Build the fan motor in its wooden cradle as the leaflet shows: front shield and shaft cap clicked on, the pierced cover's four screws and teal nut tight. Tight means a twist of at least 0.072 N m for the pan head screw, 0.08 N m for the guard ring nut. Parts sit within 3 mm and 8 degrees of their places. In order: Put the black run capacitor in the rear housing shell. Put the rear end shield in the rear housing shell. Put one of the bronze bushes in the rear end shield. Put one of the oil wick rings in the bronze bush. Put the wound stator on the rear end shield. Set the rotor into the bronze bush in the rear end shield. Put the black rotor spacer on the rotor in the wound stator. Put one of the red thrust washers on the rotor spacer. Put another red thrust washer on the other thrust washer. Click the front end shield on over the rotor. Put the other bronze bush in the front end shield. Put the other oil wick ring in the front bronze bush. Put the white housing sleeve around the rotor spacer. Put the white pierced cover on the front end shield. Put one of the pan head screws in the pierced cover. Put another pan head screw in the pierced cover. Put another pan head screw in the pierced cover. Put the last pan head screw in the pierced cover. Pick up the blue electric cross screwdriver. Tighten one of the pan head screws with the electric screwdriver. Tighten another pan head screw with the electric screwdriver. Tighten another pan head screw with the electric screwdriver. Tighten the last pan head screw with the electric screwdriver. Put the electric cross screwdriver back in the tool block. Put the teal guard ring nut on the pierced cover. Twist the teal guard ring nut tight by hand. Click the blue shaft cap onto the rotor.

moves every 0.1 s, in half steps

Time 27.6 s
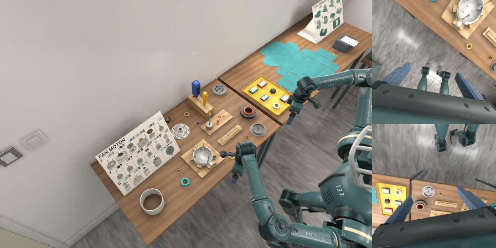C555 R621765445500600500455500411110e695712455 L548780374500600500546500589110e564737302

hold
B502500497
B507501490
B515502479
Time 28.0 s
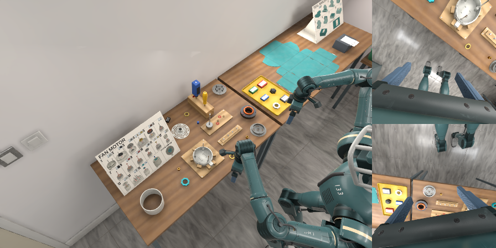C555 R621765446500600500453500412110e695712455 L547780377500600500547500588110e563737303

B522502468
B529502458
B535502449
B542503440
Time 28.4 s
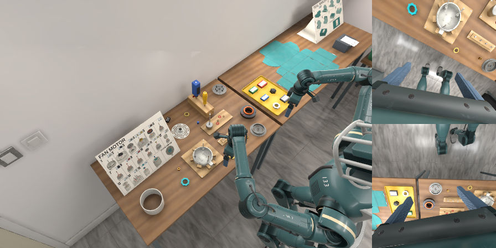C555 R624765457500600500442500419110e698712457 L541780399500600500559500581110e549737321

B546503434
B550503428
B553502423
B555502420
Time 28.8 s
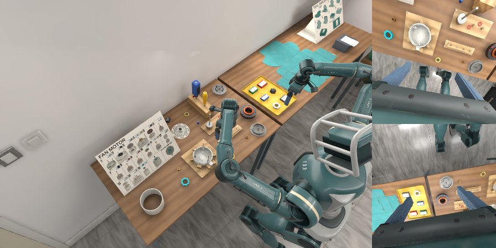C555 R631765475500600500426500433110e703712458 L537780436500600500575500567110e529737357

B556502419
B557503418
B556503419
B554502422
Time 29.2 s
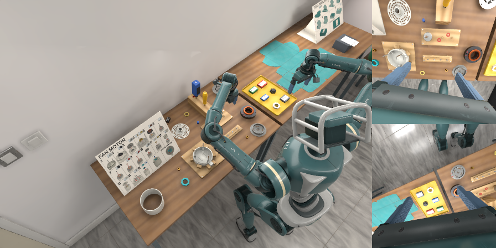C555 R643765492500600500412500453110e709712459 L543780476500600500588500547110e516737401

B551502426
B547502432
B542503440
B536503447
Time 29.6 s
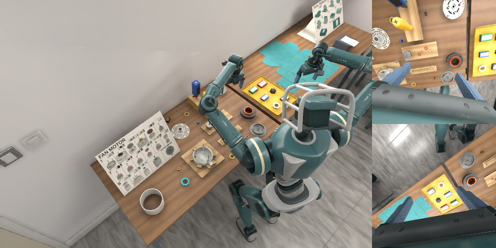C555 R655765504500600500404500471110e714712458 L554780507500600500596500529110e513737441

B531502455
B524502465
B517501476
B509501486
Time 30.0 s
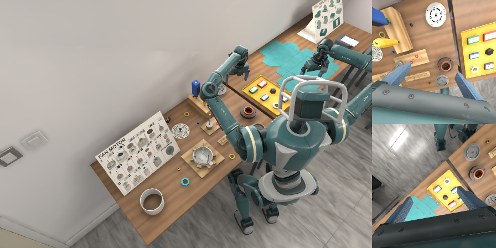C555 R663765509500600500402500480110e717712457 L562780522500600500598500520110e516737462

hold
hold
hold
hold
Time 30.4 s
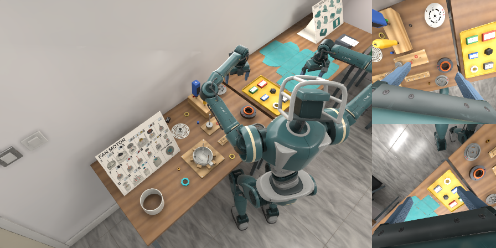C555 R663765508500600500402500480110e717712457 L562780521500600500598500520110e516737463

hold
L480488495500496500460
L455478491502492500460
L423478482504488500460
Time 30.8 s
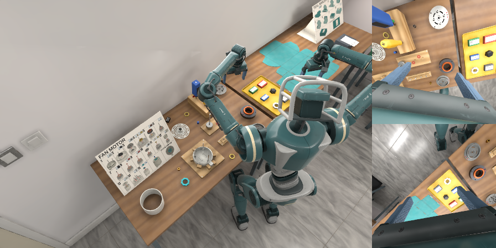C555 R663765508500600500402500480110e717712457 L556777520500600501597500523110e513737461

L398486476504484502500
L384496472504480502500
L378504473504476502460
L378512473506474504460e440512433
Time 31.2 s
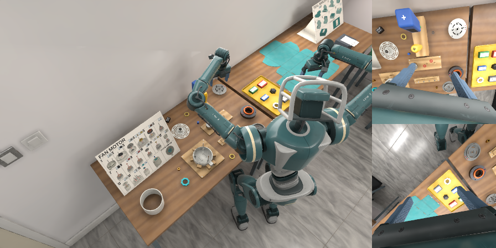C555 R663765508500600500402500480110e717712457 L532777515498600505592500538085e499739450

L378516471506474504465e446514433
L380520473506472504500e452520437
L380526473504472504500e459524440
L382534473504470506500e465524444
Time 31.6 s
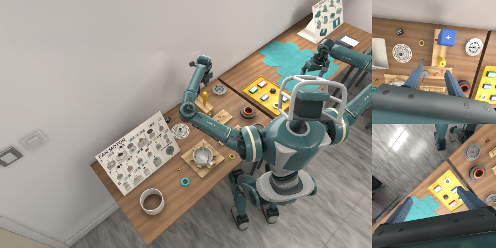C555 R663765508500600500402500480110e717712457 L506781510495600508583500556055e488743436

L384538472506470506500e469526446
L384542474506470506500e473528449
L386550474504472506500e477530453
L390558476504472506500e482530461
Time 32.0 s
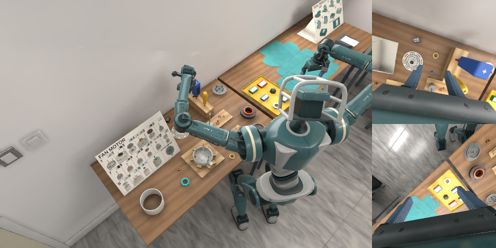C555 R663765508500600500402500480110e717712457 L482791504489599511569500572055e483749425

L396566476504470506500e486526465
L404576475504472508500
L413584479504474508500
L425596482504476506500
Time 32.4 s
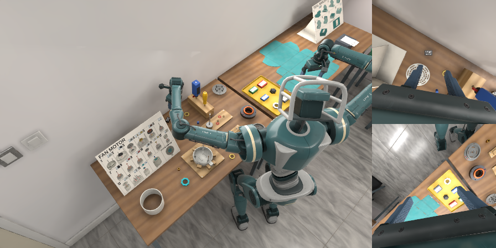C555 R663765508500600500402500480110e717712457 L464805500483598511555500584055e480755419

L439602485502478506500
L457604488502482506500
L476596495502486504500
L490576499502490502500
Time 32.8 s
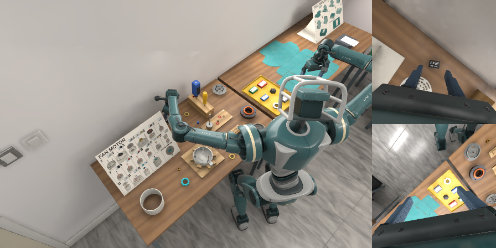C555 R663765508500600500402500480110e717712457 L454827498479597510543500590055e480761419

L496554500
L500526500
hold
hold
hold
